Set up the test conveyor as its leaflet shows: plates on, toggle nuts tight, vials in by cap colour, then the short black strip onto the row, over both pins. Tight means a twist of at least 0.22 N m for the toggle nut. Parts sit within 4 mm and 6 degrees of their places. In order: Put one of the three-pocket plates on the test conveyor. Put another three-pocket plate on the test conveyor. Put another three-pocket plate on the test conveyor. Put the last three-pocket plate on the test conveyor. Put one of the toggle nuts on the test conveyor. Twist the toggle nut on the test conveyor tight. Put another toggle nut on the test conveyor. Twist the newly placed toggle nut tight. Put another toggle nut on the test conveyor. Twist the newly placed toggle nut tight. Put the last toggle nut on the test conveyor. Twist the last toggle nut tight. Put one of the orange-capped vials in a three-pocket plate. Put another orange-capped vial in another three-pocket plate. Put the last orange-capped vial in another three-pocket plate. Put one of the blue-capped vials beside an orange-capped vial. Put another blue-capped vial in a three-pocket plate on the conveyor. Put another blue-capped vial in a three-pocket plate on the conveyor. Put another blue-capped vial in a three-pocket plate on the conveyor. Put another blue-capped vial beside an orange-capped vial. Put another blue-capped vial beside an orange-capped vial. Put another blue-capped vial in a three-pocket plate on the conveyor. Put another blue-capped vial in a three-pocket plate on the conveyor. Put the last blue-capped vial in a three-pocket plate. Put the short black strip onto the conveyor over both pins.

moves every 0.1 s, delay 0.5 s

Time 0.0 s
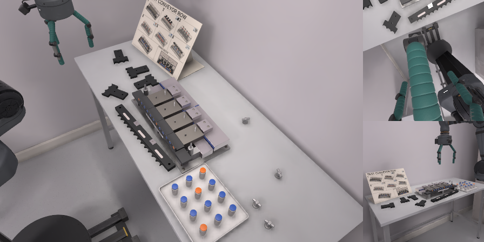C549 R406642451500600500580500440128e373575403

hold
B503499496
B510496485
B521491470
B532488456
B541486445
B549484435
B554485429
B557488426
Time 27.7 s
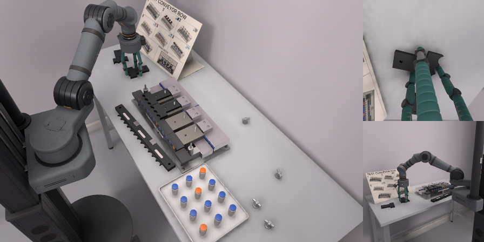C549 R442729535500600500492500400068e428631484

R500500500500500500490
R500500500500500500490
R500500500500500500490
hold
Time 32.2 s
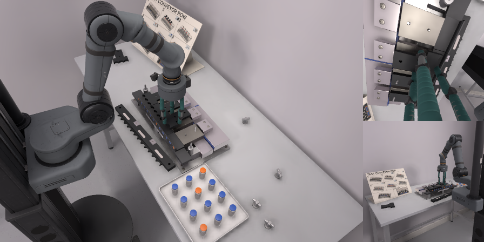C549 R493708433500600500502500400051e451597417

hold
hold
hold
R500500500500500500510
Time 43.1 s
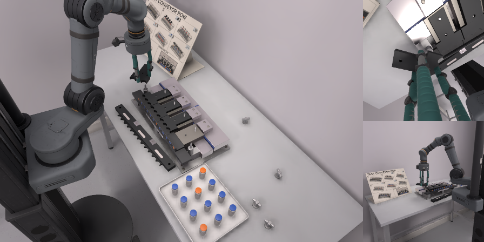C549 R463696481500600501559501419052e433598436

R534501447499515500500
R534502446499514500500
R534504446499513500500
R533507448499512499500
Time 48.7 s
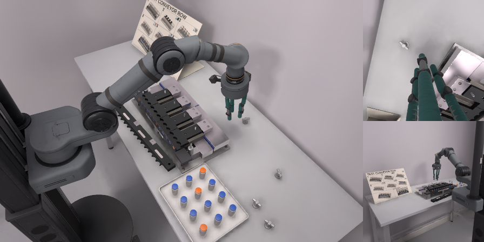C549 R561711444515599505520502402034e496632421

hold
hold
R503504502501501498500
R506507503502502498500
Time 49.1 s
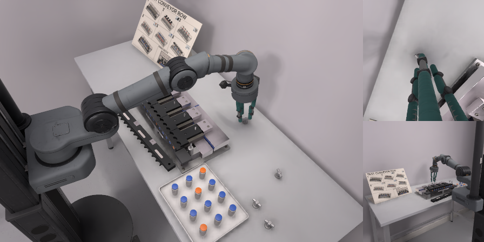C549 R571721448519598507522503402034e502647423

R506510503501502499500
R505512500
R503512501
R502508501
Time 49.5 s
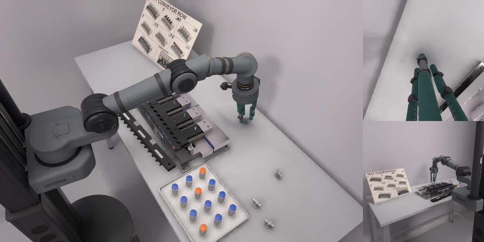C549 R572721449520598507522503402034e501646423

R501504501
R501501500
hold
R500500500500500500466
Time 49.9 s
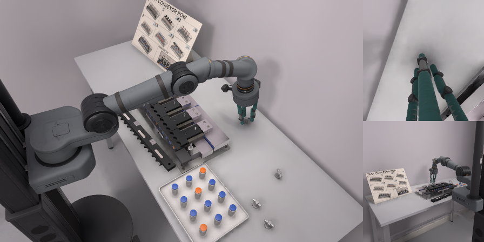C549 R574726450521597508520504402034e503651424

hold
hold
hold
hold
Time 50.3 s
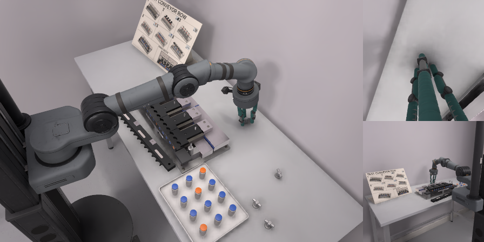C549 R574727450522597508520504402034e503652424

hold
hold
hold
hold
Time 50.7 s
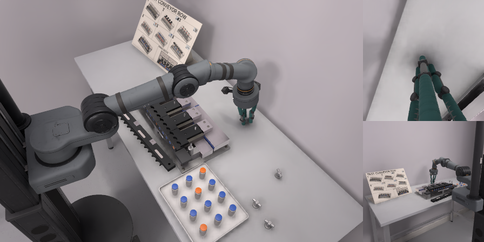C549 R574727450522597508520504402019e503652424

hold
R494485502500497500500
R486470504499493500500
R471463508498487501500e479451505
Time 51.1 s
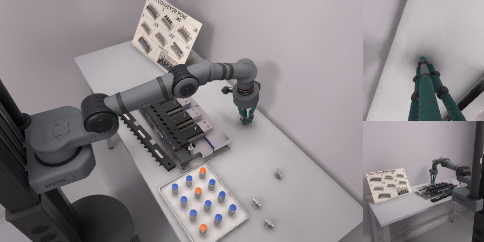C549 R574727450522597508520504402018e503652424

R457468512498481502500e472447506
R448473515497475502500
R444477515497471503500
R444481515498469503500
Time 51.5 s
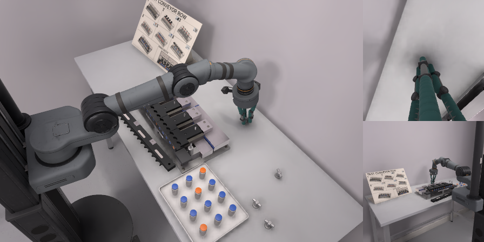C549 R573723450522597509523504403018e501644424

R445485515498469503500
R446488515499469503500
R446488516499468502500
R446490515500468502500
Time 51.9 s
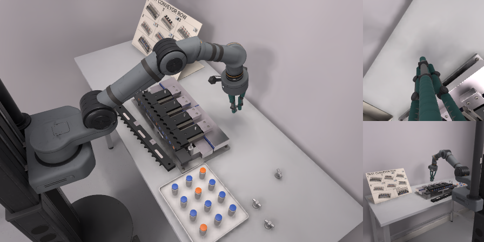C549 R554711456518598512551501414018e487622426

R445491516501468502500
R443493517502469501500
R442494517502470500500
R444496516502474500500
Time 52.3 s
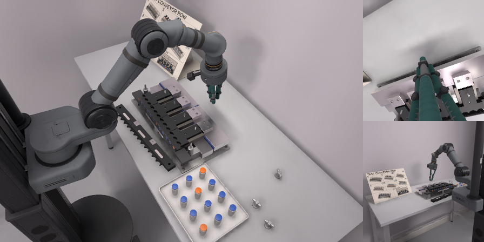C549 R531704462510598516584501446017e474610425

R449498515502479501500
R460503512501485501500
R471507509501489501500
R484506505
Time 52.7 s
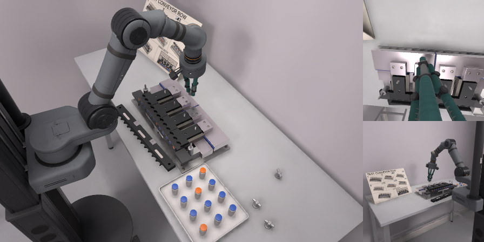C549 R507701469502598520599501489018e461602423

R494503501
hold
hold
R500502500500499500500
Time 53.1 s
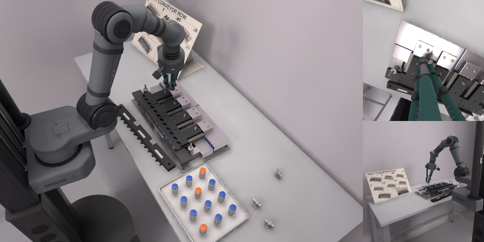C549 R488701475496597522599500517018e453600424

R500504500
R501506501
R501506503
R500504502
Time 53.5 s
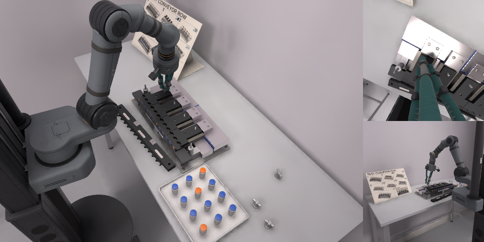C549 R485702475495597523598501520017e453600424

R500502500
R500501499
R500501499
hold
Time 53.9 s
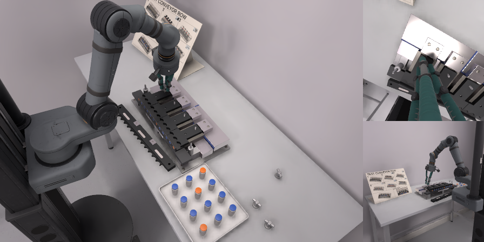C549 R485704476495597523598501520018e455600425

hold
R500503500
R500505500500504500500
R500504500500524500500
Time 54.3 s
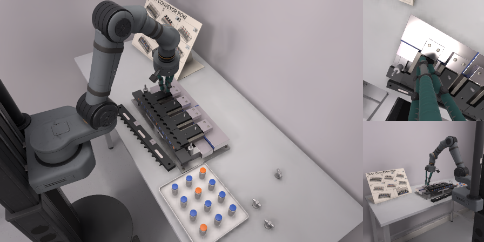C549 R485705476495597523598501520017e455600425

R500501499500546500500
R500500499499554500500
R499500499500554500500
R499500499500553500500
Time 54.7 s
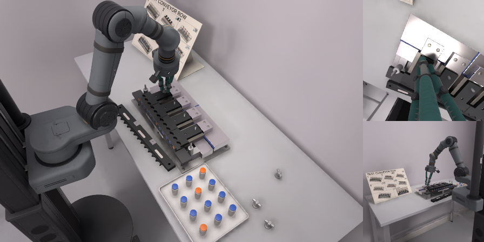C549 R485706476495597523598501518017e455601426

R498500500500553501500
R498500500500555501500
R498500501501556501526
R498501501501543501500
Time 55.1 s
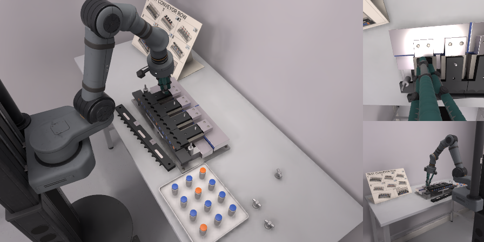C549 R485707475512597520585500448017e444598428

R499501501501520501500
hold
R500500500500500500500
hold
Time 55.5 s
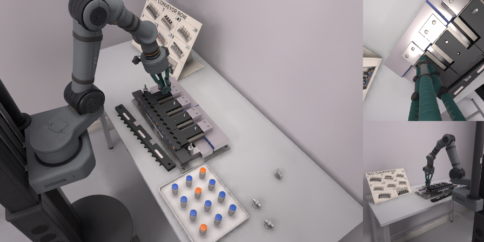C549 R485707475523597505521500402019e435599439

hold
R503499502499500508500
R507498505498500520500
R508499513500500521500
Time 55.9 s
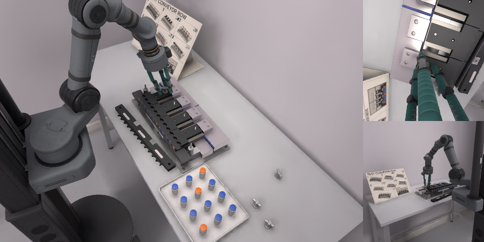C549 R485707475523597501503501400044e435600441

R506501520501500512500
R507500521
R512499517
R518500508
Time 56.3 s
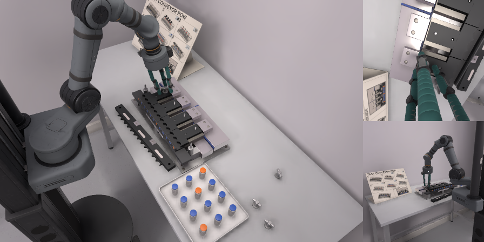C549 R486706476511599499503499400044e442602442

R520500499
R523500493
R528500488
R514500477
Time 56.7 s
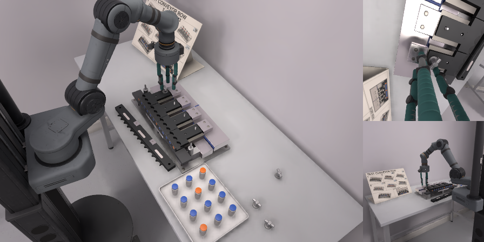C549 R489706483500600499503499400044e451607447

R485500466
R466499478
R464498507
R477500526
